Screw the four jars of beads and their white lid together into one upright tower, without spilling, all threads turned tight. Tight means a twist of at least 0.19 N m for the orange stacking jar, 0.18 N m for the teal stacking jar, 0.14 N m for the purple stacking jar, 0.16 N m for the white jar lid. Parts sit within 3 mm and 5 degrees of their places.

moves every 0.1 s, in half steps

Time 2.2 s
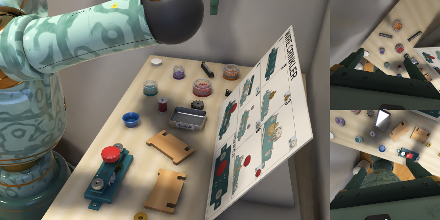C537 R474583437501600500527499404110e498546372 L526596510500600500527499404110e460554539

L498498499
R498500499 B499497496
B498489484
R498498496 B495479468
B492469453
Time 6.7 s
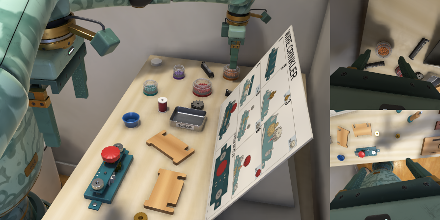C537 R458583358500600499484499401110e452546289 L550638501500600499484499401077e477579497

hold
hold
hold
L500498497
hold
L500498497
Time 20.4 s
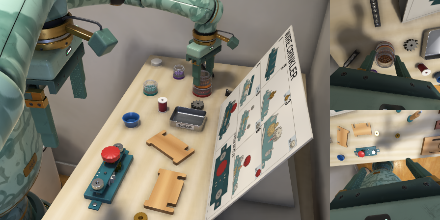C537 R457583358500600500484500401110e452546289 L524642480501600500426501432052e460584515

L499526502502618504500
L499524502502618504500
L499526502502618504500
L499526502500618503500
L499526502500618503500
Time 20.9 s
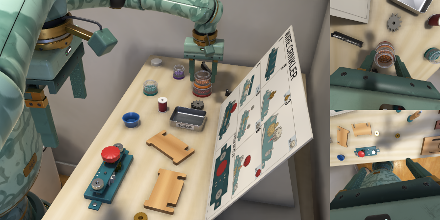C537 R457583358500600500484500401110e452546289 L524643480501600500404501529052e460587514

L499526502502618504500
L499526502502616504500
L502526501500604503500
L502526501500588503500
L502526501502574501500
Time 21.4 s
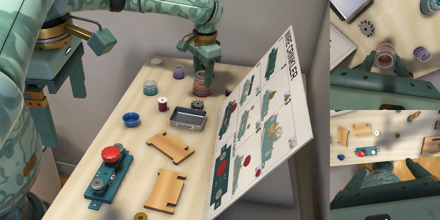C537 R457583358501600500484500401110e452546289 L524643480501600500456501590052e459589514

L502526501502564501500
L500526500503560502500
L500526500502556504500
L499524502502542504500
L497526500500530503500
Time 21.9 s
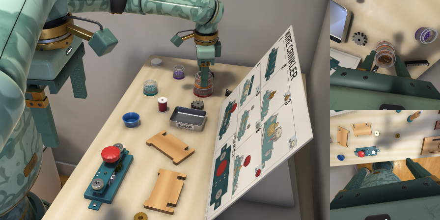C537 R457583358500600500484500401110e452546289 L524643480501600500505500600052e459590513

L502502501500496500500
hold
hold
hold
hold
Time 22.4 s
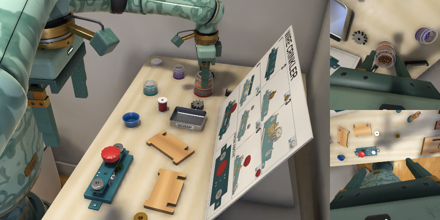C537 R458583358500600499484499401110e452546289 L525643480501600500501500600052e459590514

hold
hold
L500502500500500500515
hold
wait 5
L497500500
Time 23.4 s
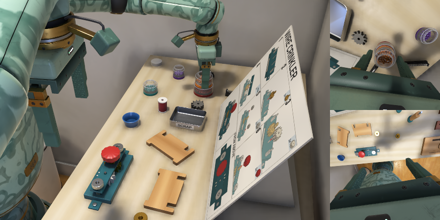C537 R458583358500600499484499401110e452546289 L525643480501600500500500600067e459590513

L498500503
hold
hold
hold
L500480500502474501500
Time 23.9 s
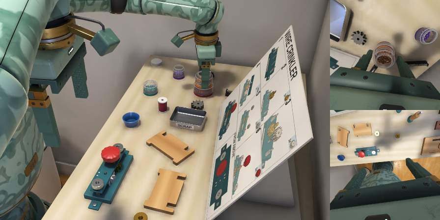C537 R458583358500600499484499401110e452546289 L525643481501600500501500600067e459590514

L497460498500444503500
L483444487500418500500
L462444473500404500503
L437462457500398500500
L418480446499396502500
